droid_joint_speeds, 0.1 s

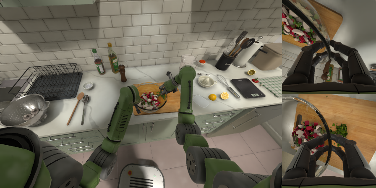R joints -1 30 8 87 74 -138 125, 627 -100 1016, 23 36 -91, 49 -85 -21, 0, tips 19 -8 146, 18 7 146, -18 8 146, -18 -6 146. L joints -18 -20 54 93 125 126 92, 514 99 1016, 46 3 -89, -47 85 -22, 0, tips 18 7 145, 18 -7 146, -18 -8 145, -18 6 146. Torso joints 777. Camera 109 7 1617, 62 7 -78, 11 -99 0

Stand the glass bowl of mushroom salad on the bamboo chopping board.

[0.00, 0.02, 0.01, -0.02, 0.01, -0.02, 0.02, 1.00, -0.001, -0.081, 0.030, 0.000, 0.111, 0.040, 0.000, 0.111, 0.040, 0.000, -0.111, 0.040, 0.04, 0.03, 0.02, -0.03, 0.00, 0.02, -0.05, 1.00, 0.000, 0.070, 0.030, 0.000, -0.111, 0.040, 0.000, -0.111, 0.040, 0.000, 0.110, 0.040, -0.001]
